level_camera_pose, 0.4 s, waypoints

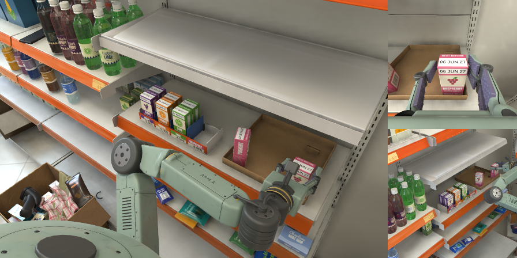R 246 559 461, 59 29 75, 79 0 -61, 62. Base. Camera 1417, -2 67 75, 100 4 0
R562640365559529575579500439062 B500500500

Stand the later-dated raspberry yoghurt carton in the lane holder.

R562640365559529575579500439049
